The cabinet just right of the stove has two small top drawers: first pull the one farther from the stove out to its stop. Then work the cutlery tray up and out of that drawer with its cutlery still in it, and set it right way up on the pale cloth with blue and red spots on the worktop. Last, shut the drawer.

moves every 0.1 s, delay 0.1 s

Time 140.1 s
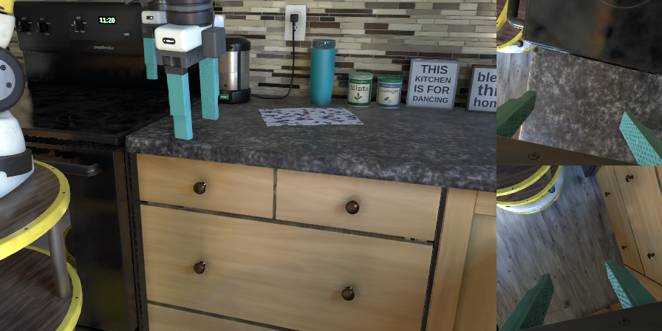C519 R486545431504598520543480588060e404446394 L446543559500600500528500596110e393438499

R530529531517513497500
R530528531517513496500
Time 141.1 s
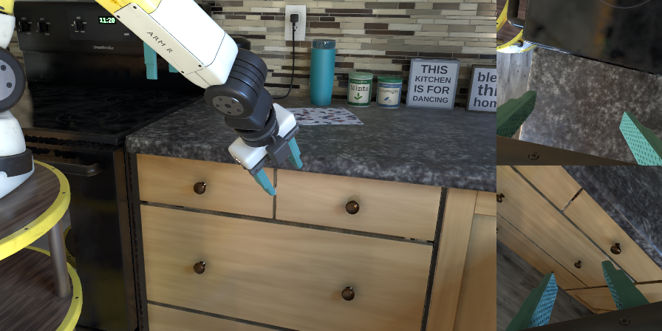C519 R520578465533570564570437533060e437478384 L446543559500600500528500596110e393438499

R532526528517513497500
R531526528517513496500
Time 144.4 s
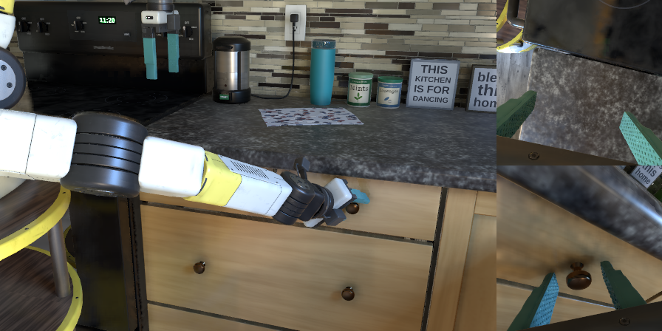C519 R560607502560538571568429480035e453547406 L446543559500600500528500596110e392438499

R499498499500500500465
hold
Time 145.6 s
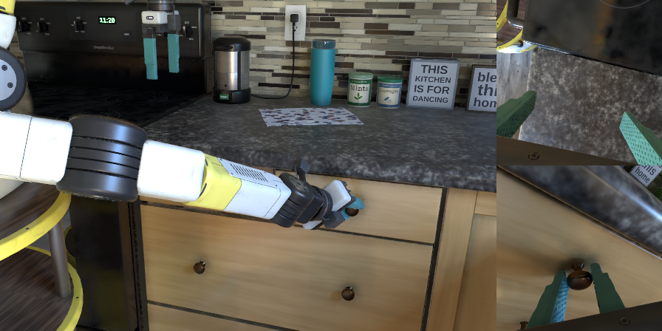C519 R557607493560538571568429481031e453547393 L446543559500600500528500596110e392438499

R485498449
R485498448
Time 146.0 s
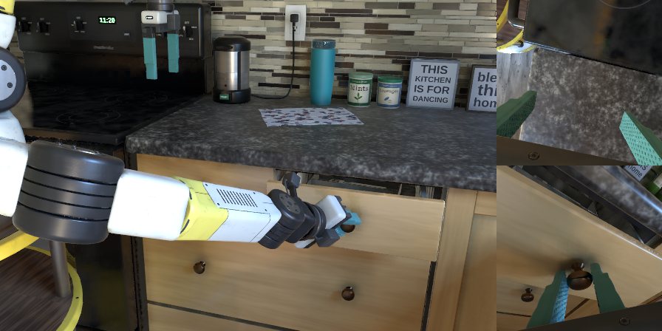C519 R551607474560538571568429481031e449547369 L446543559500600500528500596110e392438499

R485498447
R485498447
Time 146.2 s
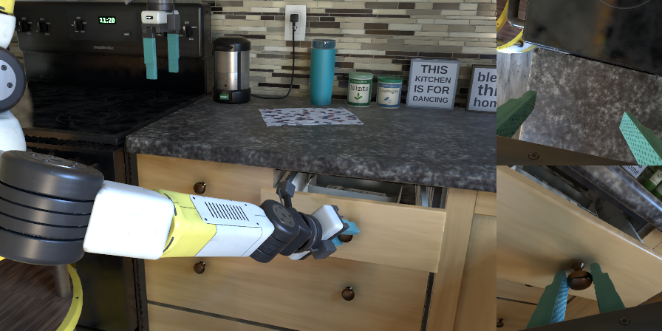C519 R548607464560538571568429481031e445546359 L446543559500600500528500596110e392438499

R485498447
R485498447
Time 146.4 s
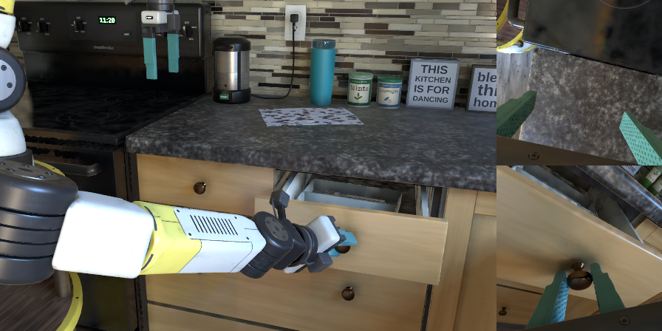C519 R545607453559538571568429481031e441545350 L446543559500600500528500596110e392438499

R485498447
R485498447
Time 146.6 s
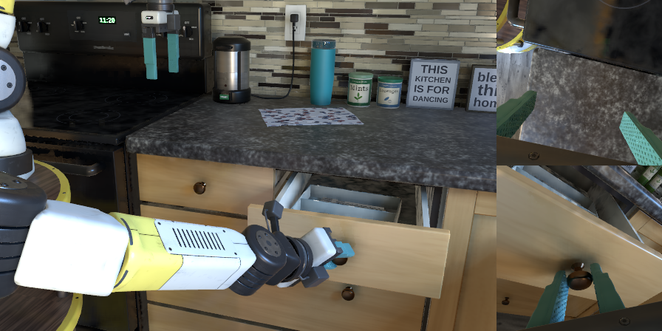C519 R542607442559538571568429481031e437543342 L446543559500600500528500596110e392438499

R485498447
R486498447
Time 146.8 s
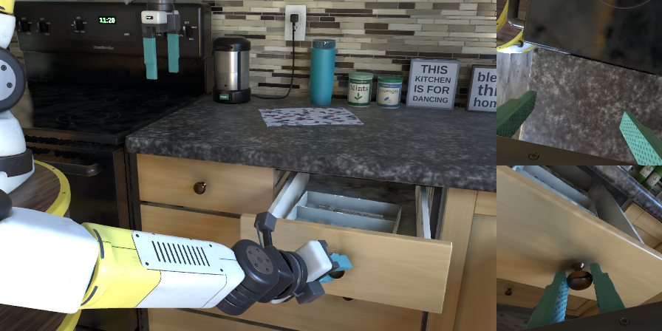C519 R539607431559538571568429481031e432541336 L446543559500600500528500596110e392438499

R486498448
R487499452
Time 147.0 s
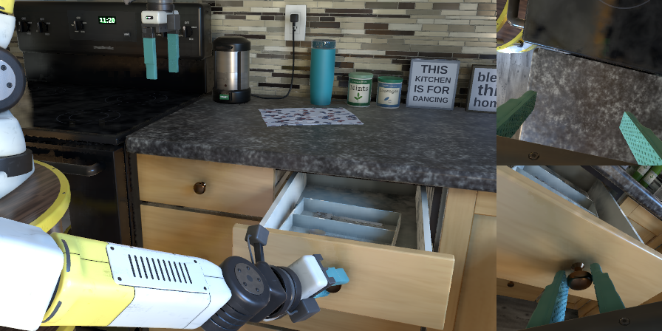C519 R536607421559538571568429481031e428538330 L446543559500600500528500596110e392438499

R489499460
R492499469
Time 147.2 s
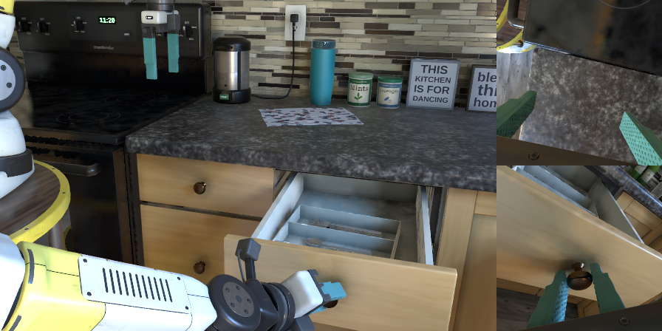C519 R532607410559538572568429481031e424537326 L446543559500600500528500596110e393438499

R495499478
R496499484
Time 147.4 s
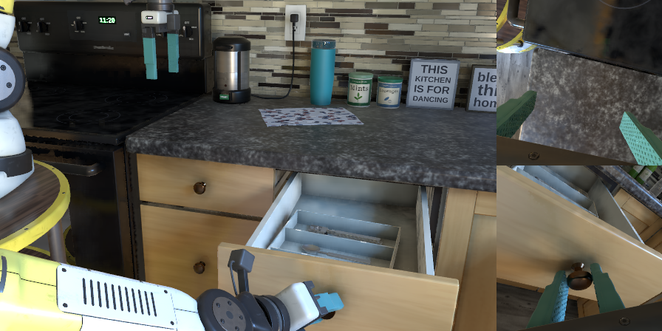C519 R531607406559538572568429481031e422536324 L446543559500600500528500596110e393438499

R497499487
R498499489
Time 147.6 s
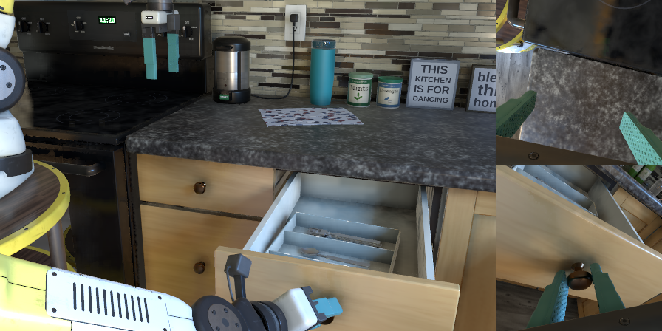C519 R531607404559538572568429481031e422536324 L446543559500600500528500596110e393438499

hold
R499499493
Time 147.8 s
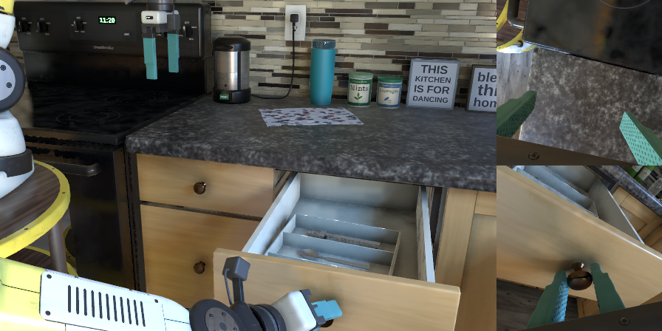C519 R531607404559537572568429481031e421536324 L446543559500600500528500596110e393438499

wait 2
L509503490502509499460
L520508480505519498460
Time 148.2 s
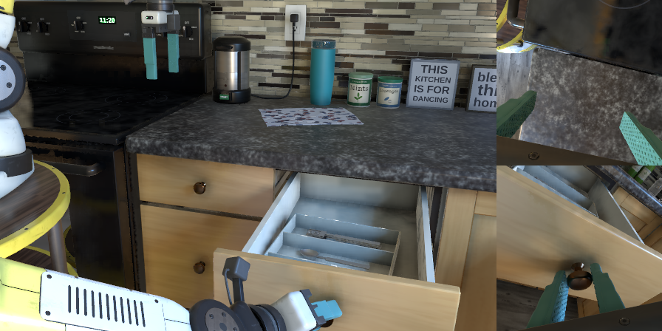C519 R531607404559537572568429481031e421536324 L446543559500600500530500596110e393438498

L528512473507526497460
L533513469508531497500
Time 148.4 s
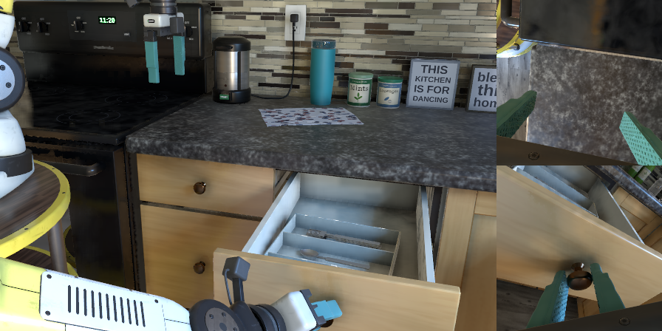C519 R531607404559537572568429481031e421536324 L452546553502600505546495589107e393437497

L536514466509533497460
L537515465509533497460
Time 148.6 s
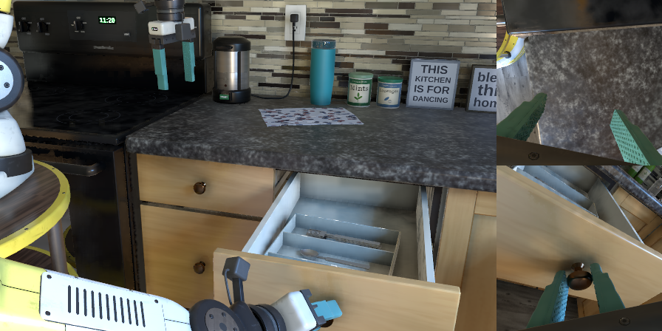C519 R531607404559537572568429481031e421536324 L460549546506599510566489574063e394437495

L537515465508533497475
L537514465508533496500
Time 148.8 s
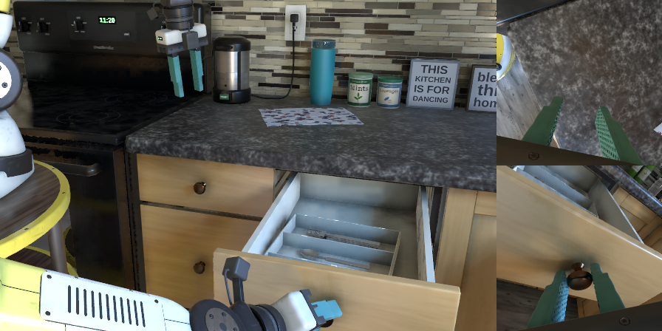C519 R531607404559537572568429481031e421536324 L470554537512598515585482549030e396438495

L537514465508533496500
L537514465508533497500
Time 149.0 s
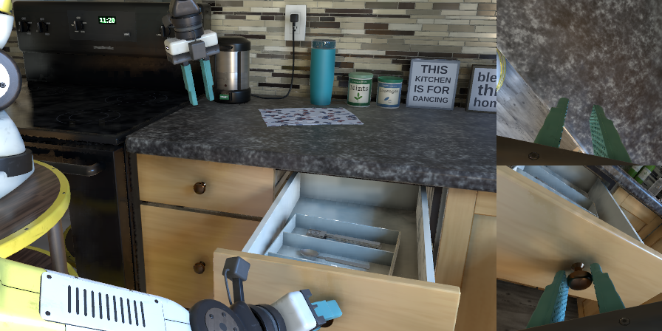C519 R531607404559537572568429481031e421536324 L477556531517597517593478531030e399438496

L537514465509533497500
L537514464509534496500
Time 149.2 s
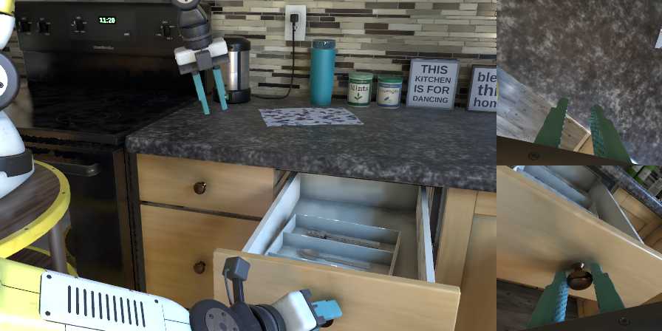C519 R531607404559537572568429481031e421536323 L485560523523596518597476505030e403440496

L537514463508533496500
L537514463508533497500
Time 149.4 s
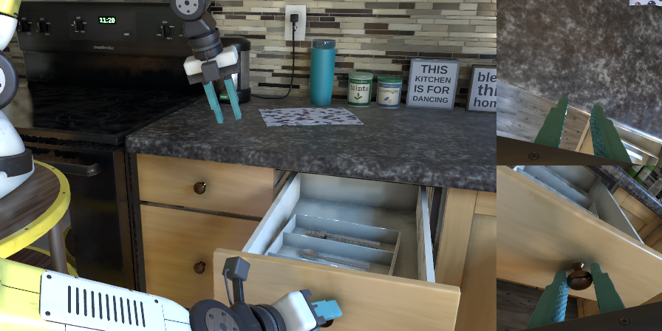C519 R531607404559537572568429481031e421536323 L494563515530594517594474478030e408441497

L537514464508533497500
L536515464508533496500
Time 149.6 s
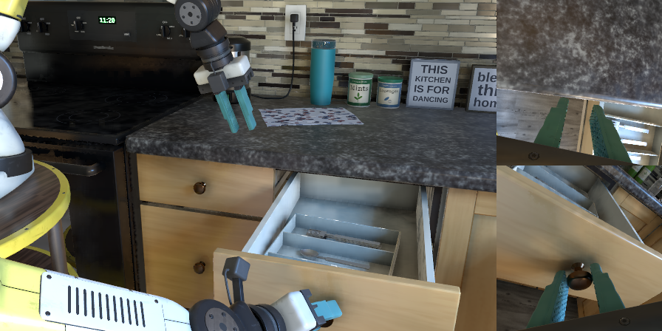C519 R531607404559537572568429481031e421536323 L502566507536592515585474453030e414444498

L536514464508533496500
L536514463509533496500e532518505
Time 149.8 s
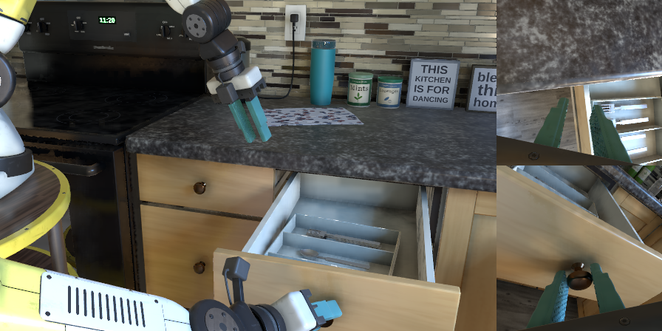C519 R531607404559537572568429481031e421536323 L510570499541590510569476432030e421447498

L536514463509533496500e532521507
L536514463508533497500e533524507
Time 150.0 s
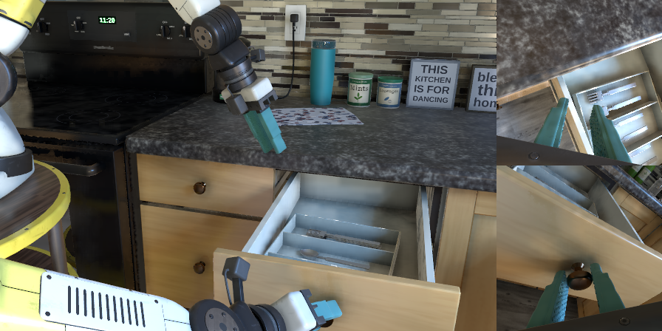C519 R531607404559537572568429481031e421536323 L521574488546589504544481412030e428452500

L536514464508533497500
L535514464508533496500
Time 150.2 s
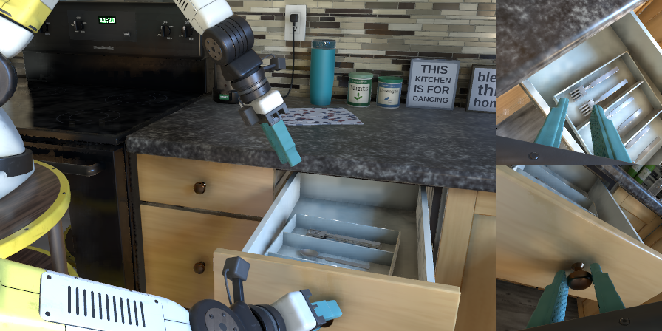C519 R531607404559537572568429481031e421536323 L527577482548588499526485405030e435457501

L534514465508533496500
L533513466508531497500
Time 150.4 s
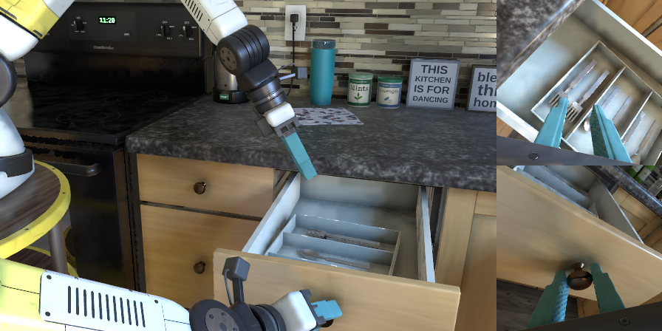C519 R531607404559537572568429481031e421536323 L535580474549587492500491400030e441464505

L527511472506526497500
L520508479504520498500
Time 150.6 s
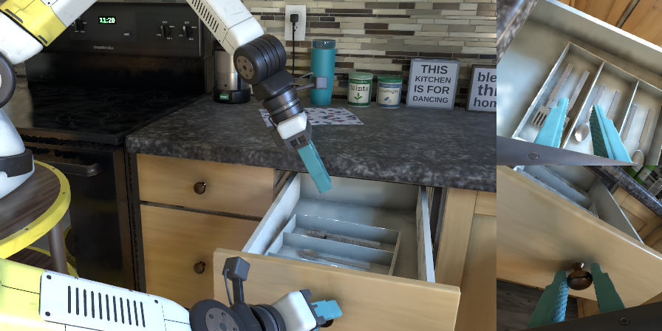C519 R531607404559537572568429481031e421535323 L542583466548587486477497403030e447472508

L510504489503510498500
L502500496501503499500
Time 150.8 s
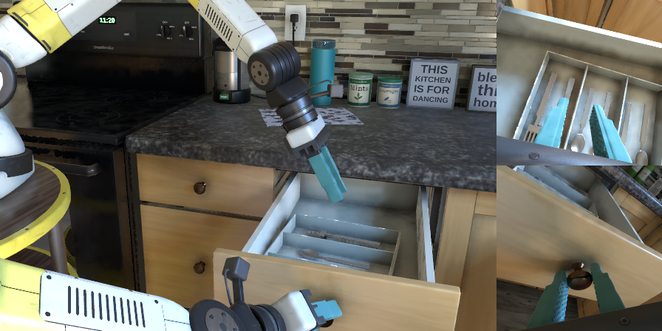C519 R531607404559537572568429481031e421535323 L546585463546587482465500406030e450476509

L499498499
hold
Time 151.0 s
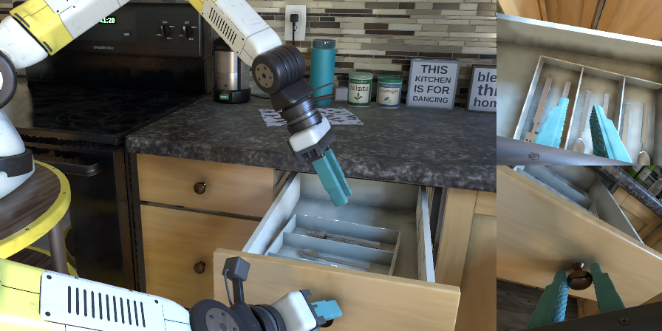C519 R531607404559537572568429481031e421536323 L546585462547587482464500407030e450477510

L499499500
hold
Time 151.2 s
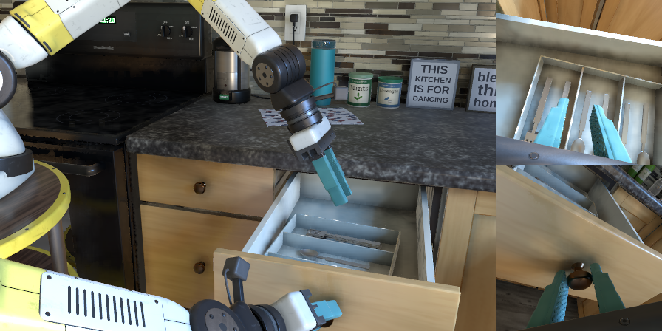C519 R531607404559537572568429481031e421535323 L546585462547587482464500407030e450477510

L498508500
L497524501
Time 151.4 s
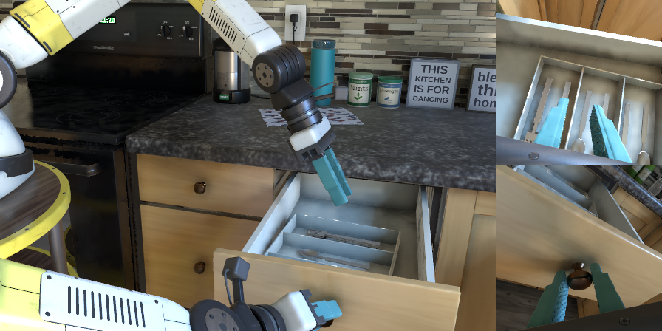C519 R531607404559537572568429481031e421536323 L546587463547587482464500407030e450477509

L497535501
L497537501
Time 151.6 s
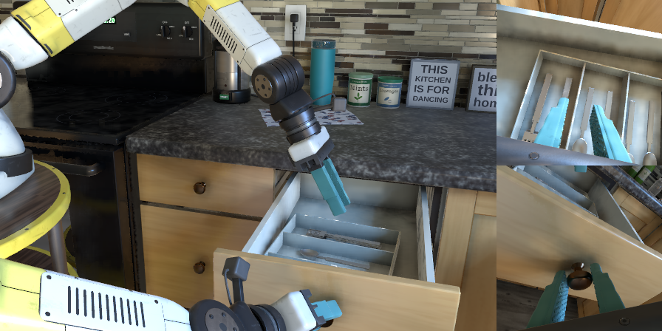C519 R531607404559537572568429481031e421535323 L546595463547587482464500407030e453480508

L497532501
L498525501
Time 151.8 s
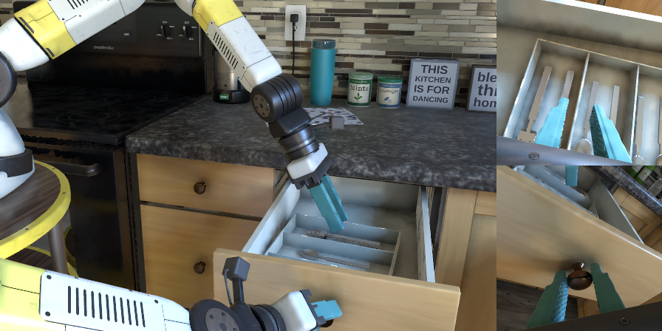C519 R531607404559537572568429481031e421535323 L545602463547587482464500407030e456483505

L498519500
L498516499
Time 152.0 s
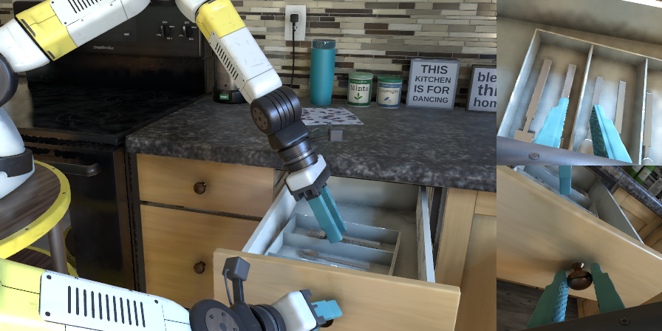C519 R531607404559537572568429481031e421535323 L545607463547587482464500407030e458484503

L499512500
hold
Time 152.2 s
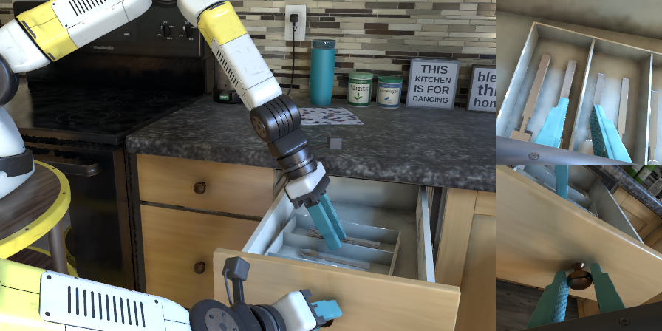C519 R531607404559537572568429481031e421535323 L545610463547587482464500407030e459486501

hold
hold
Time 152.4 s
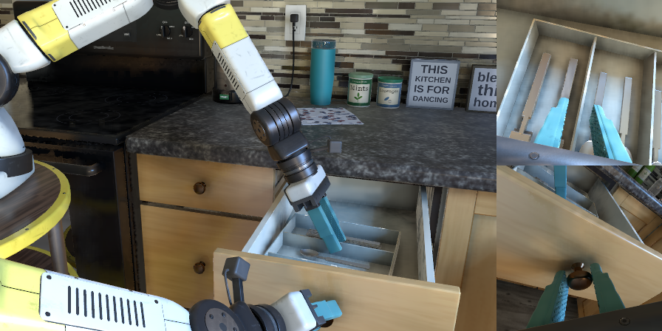C519 R531607404559537572568429481031e421535323 L545610463547587482464500407030e460486501

L498499499500500500470
hold
hold
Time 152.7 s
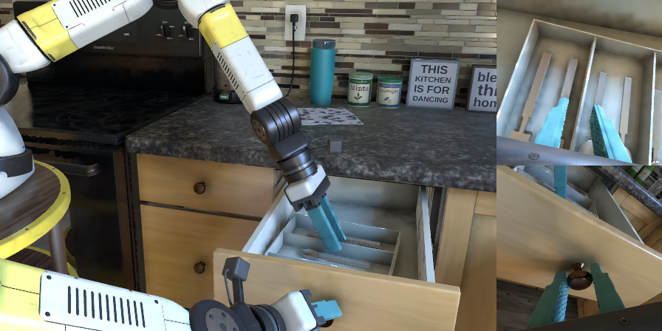C519 R531607404559537572568429481031e421535323 L545610463547587482464500407030e459486501

hold
hold
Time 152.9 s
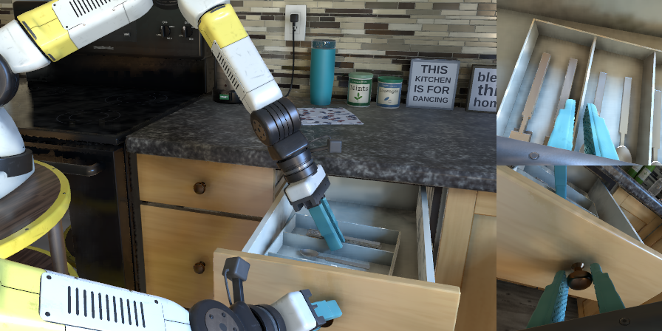C519 R531607404559537572568429481031e421535323 L545610463546587482464500407003e459486501

hold
hold
hold
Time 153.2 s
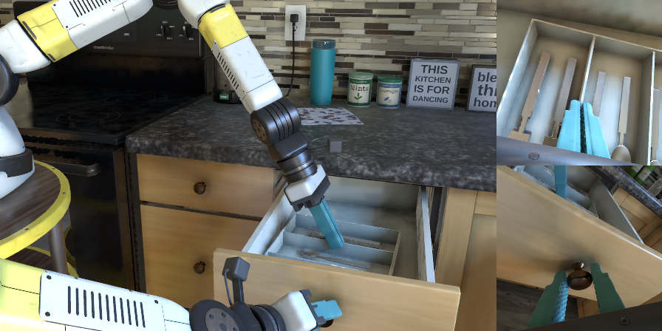C519 R531607404559537572568429481031e421535323 L545610463547587482464500407003e459486501

hold
hold
L497499499
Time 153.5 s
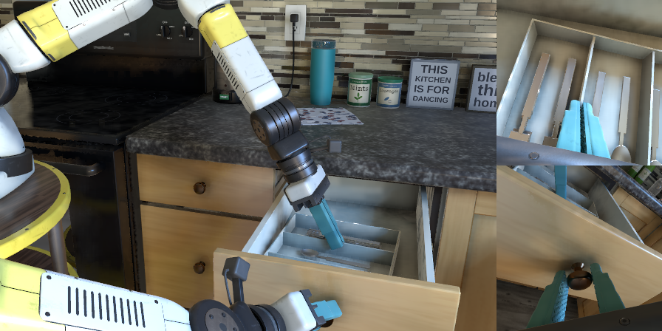C519 R531607404559537572568429481031e421535323 L545610463547587482464500407003e459486501

hold
hold
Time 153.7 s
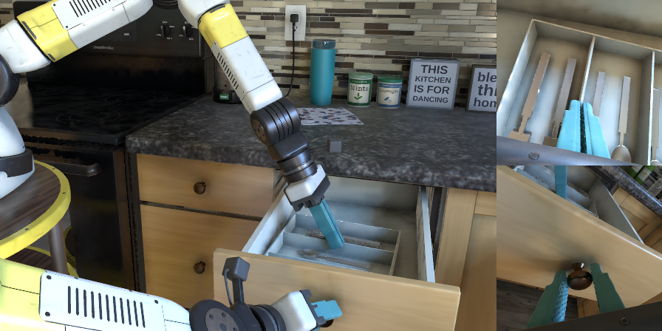C519 R530607404559537572568429481031e421535323 L545610463547587482464500407003e459485501

hold
L498489499
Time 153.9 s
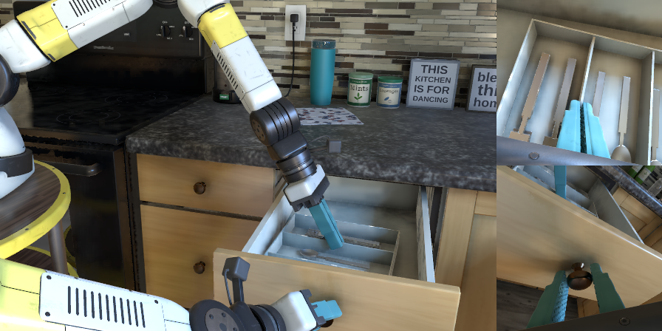C519 R530607404559537572568429481031e421535323 L545610463547587482464500407003e459485501

L498479500
L499469500
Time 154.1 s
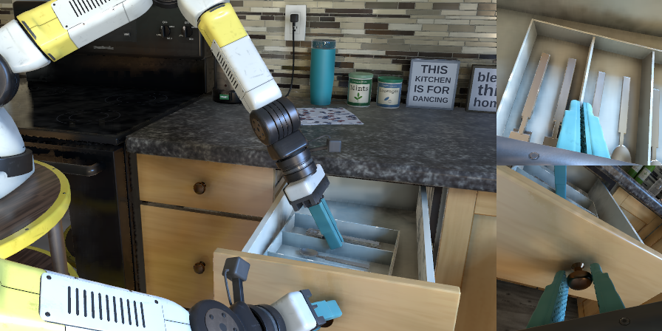C519 R530607404559537572568429481031e421535323 L545608463546587483464500407003e458484503

L499462501
L499455499
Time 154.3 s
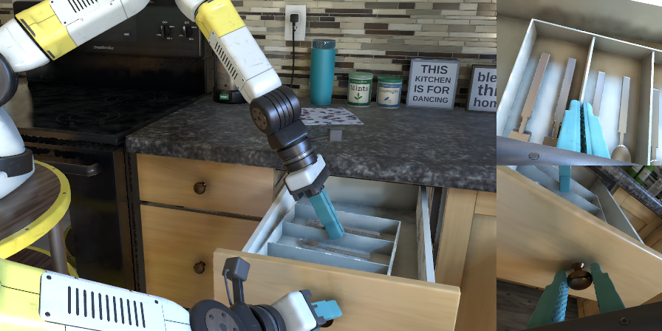C519 R530607404559537572568429481031e421535323 L545599464546587483464500407003e454481506

L498451499
L498449498
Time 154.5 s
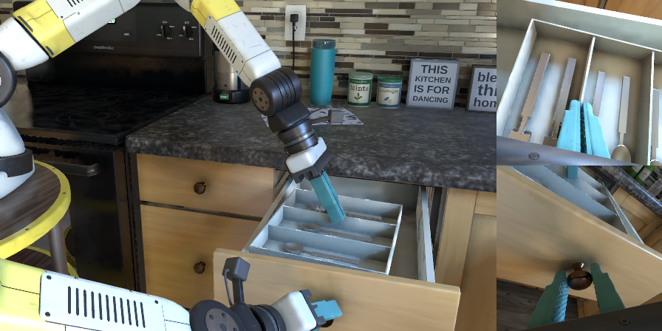C519 R530607404559537572568429481031e421535323 L545591464546587483464500407003e450477509

L499447499
L499447504500497499500
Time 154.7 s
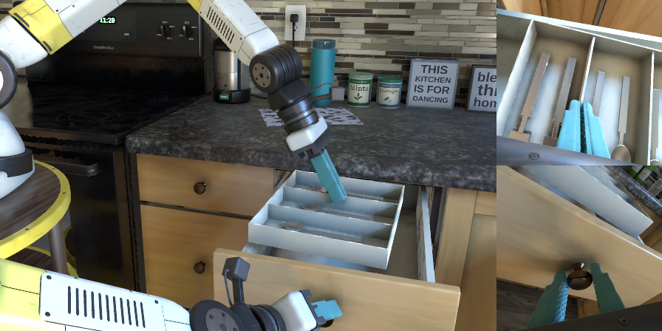C519 R530607404559537572568429481031e421535323 L544580463546587483464500407003e446473511

L498449512500493499500
L497460523499489499500
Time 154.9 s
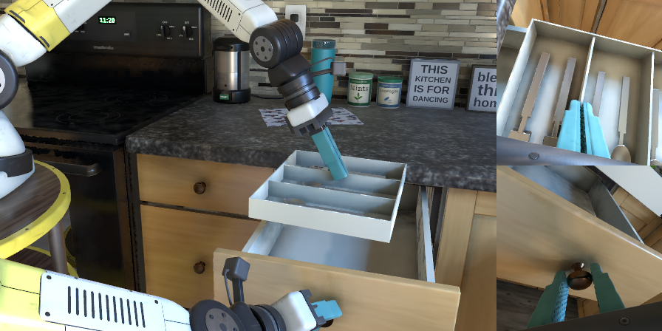C519 R530607404559537572568429481031e421535323 L544569465547587484467501405003e441467511

L497474535499485500500
L497487540500483500500
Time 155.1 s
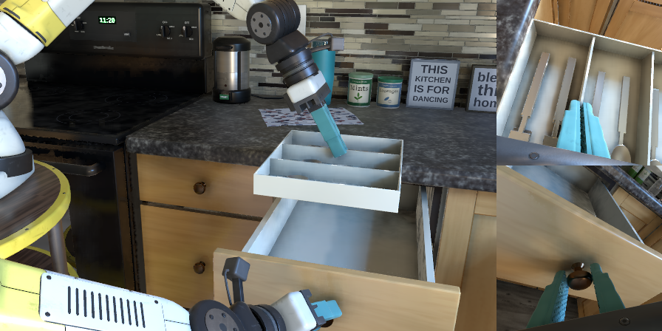C519 R530607404559537572568429481031e421535323 L544561474549587490480500402003e437463511

L496494541500482499500
L495498540500482499500
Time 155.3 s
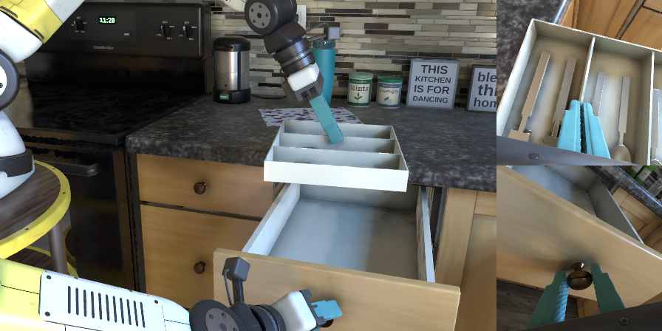C519 R530607404559537572568429481031e421535323 L543560480550587495490500401003e434461510

L495498540500482500500e497498500
L496498539500483500500e499500501
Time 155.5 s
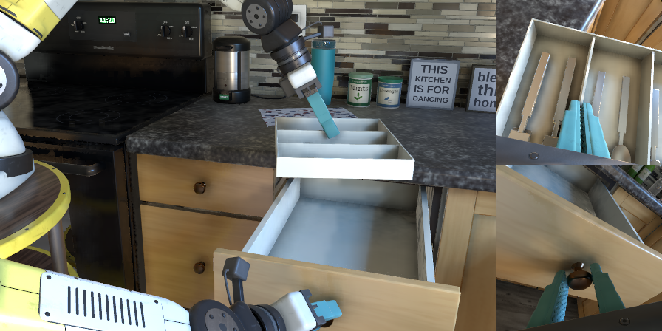C519 R530607404559537572568429481031e421535323 L543560490550586502504500400003e433460510

L495498541500483500500
L494498540500483500500
